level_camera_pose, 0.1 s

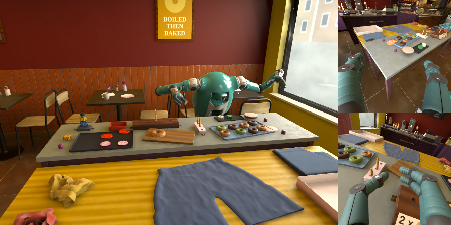R 98 496 1619, 29 27 -92, -88 -30 -36, 24, tips 0 -22 145, 12 19 146, -12 19 146. L 942 425 1954, -47 32 -82, -87 -1 49, 126, tips 0 75 145, 12 -74 147, -12 -74 147. Base. Camera 1514, 0 33 94, 100 0 0
R524624655529527408412470464024t500500500i500500500m500500500 L736606738453532418413499549126t500500500i500500500m500500500 B500500500

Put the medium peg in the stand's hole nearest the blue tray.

R530625650528529408413467463028t500498501i500503501m500502501
